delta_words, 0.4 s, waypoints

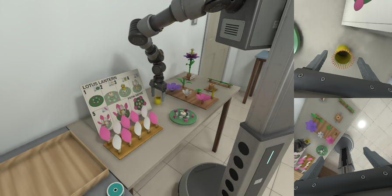R 557 10 1091, 0 100 0, 99 0 11, 110. L 77 572 1037, 0 100 0, -68 0 74, 84. Base. Camera 623, 0 49 87, 100 0 0

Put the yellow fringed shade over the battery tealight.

R right 0 L down 3 tipaway 0 close 30 B500500500
